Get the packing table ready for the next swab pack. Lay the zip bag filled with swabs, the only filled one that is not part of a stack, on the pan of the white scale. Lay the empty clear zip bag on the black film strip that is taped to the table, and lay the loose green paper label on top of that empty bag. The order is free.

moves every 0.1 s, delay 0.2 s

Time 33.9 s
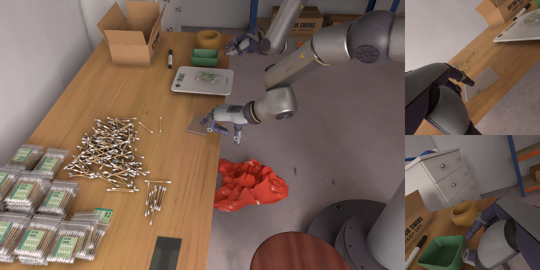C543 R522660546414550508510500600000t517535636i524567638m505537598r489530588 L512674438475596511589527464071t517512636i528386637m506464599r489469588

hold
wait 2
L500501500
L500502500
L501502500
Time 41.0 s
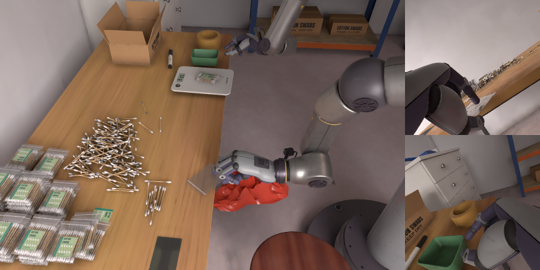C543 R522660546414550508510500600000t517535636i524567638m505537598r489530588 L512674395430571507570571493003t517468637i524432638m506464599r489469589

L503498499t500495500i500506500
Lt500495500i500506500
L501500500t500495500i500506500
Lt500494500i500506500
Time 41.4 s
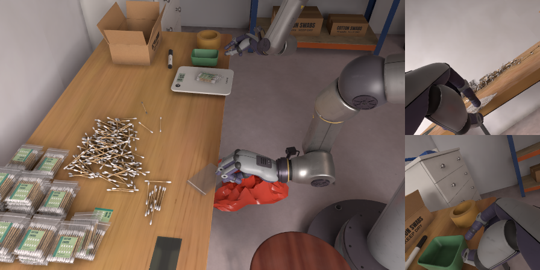C543 R522660546414550508510500600000t517535636i524567638m505537598r489530588 L513673395430571507570571493000t517463637i523439638m506463599r489469589

Lt499494499i499506499
L500500500t499493499i499506498
Lt499492499
hold
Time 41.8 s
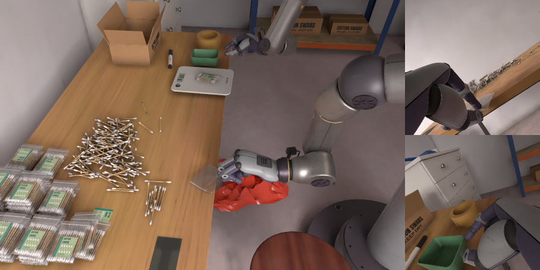C543 R522660546414550508510500600000t517535636i524567638m505537598r489530588 L513673395430571507570571493000t517460638i523445638m505463599r489469589

Lt499491499
Lt500492498m500501499r500500499
Lt500487496i499509497m500502495r500501496
Lt501482493i499515494r500502495
Lt501481493r500502495
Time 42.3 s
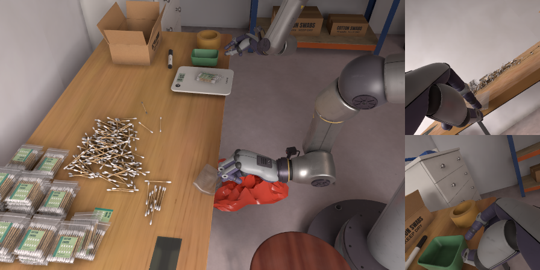C543 R522660546414550508510500600000t517535636i524567638m506537598r489530588 L513673395430571507570571493000t517459639i523444638m506463600r489469589

Li499516493m500502495r500501495
Lt501481494m500502495r500501495
Lr500501495
L500498500m500502495r500501495
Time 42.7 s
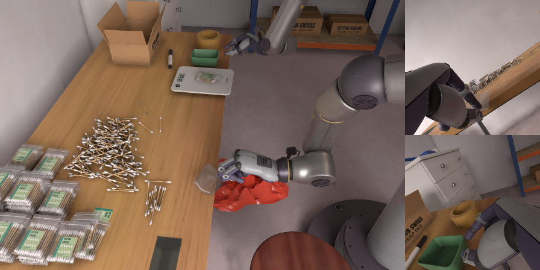C543 R522660546414550508510500600000t517535636i524567638m505537598r489530588 L513673395430571507570571493000t517459638i523445638m505463598r489471583

L498489500499500499500r500501495
L495480499498501498500r500501495
L493476499499501498500m500502495r500500495
L494477499499501498500r500500496
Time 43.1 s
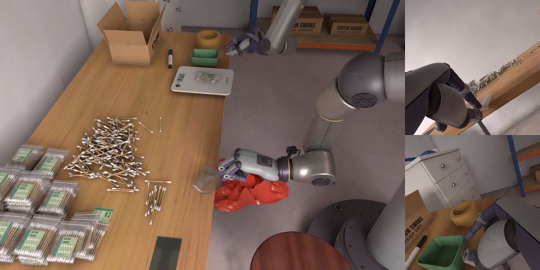C543 R522660546414550508510500600000t517535636i524567638m506537598r489530588 L513671395430571507571570492000t517458638i523444638m506463597r489472577

L493477499499501498500r500499497
L491476498499500498500m500502495
L487473497
L484472497501500499500m500502495
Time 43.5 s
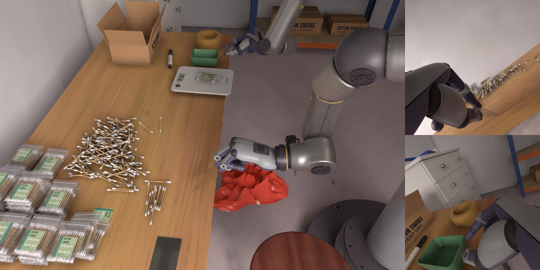C543 R522660546414550508510500600000t517535636i524567638m506537598r489530588 L511661394433574507573568490000t517458638i523444638m505463596r489473571

L482471496501499499500
L481472496501499500500m500502495
L484477497
L489484497501499500500m500502495
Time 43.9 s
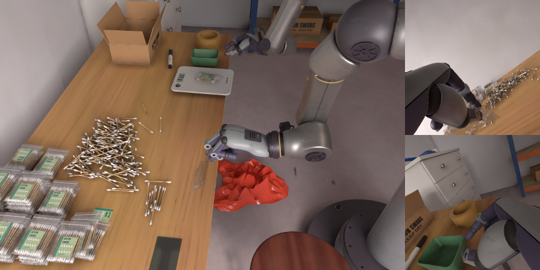C543 R522660546414550508510500600000t517535636i524567638m506537598r489530588 L504649393434575507574566491000t517458638i523444638m506463595r489472571

L494492499
Lm500502495
L500500500
Lm500502495
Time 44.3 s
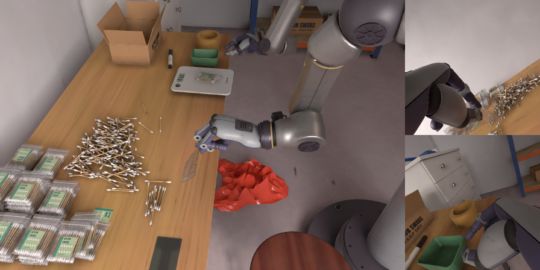C543 R522660546414550508510500600000t517535636i524567638m505537598r489530588 L499641392434574507574567492000t517458638i523444638m506464594r489472571

hold
Lm500502495
hold
Lm500502495
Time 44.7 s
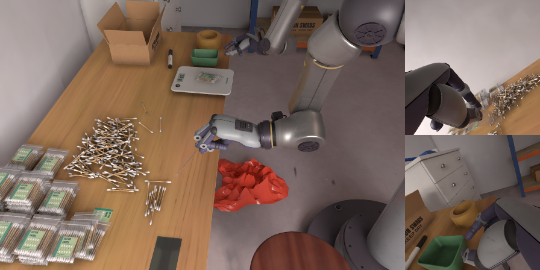C543 R522660546414550508510500600000t517535636i524567638m506537598r489530588 L499641392434574507574567492000t517458638i523444638m506464594r489472571

hold
Lm500502495
hold
Lm500502495
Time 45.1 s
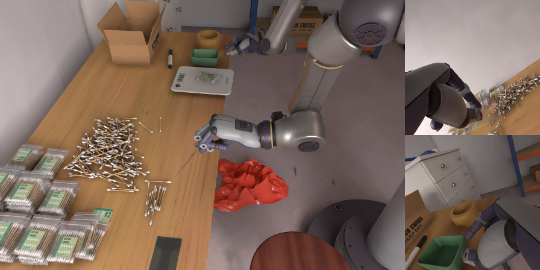C543 R522660546414550508510500600000t517535636i524567638m505537598r489530588 L499641392433574507574567492000t517458638i523444638m505465593r489472571

hold
Lm500502495
hold
L499501497m500502495
